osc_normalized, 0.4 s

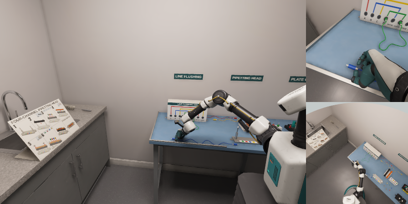R 524 -535 -1, 45 13 -88, 5 -99 -12, 9, tips 18 29 106, 18 64 108, 7 43 74, -10 40 66, -22 39 59. Base. Camera 475 598 746, 19 -92 -34, -98 -20 0

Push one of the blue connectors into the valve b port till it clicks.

[-0.002, -0.001, -0.016, 0.000, 0.000, 0.000, 0.94, 0.000, 0.032, 0.000, 0.001, -0.029, -0.004, 0.000, 0.000, 0.000, 0.000, 0.000, 0.000, 0.000, 0.000, 0.000, 0.000, 0.000, 0.000]
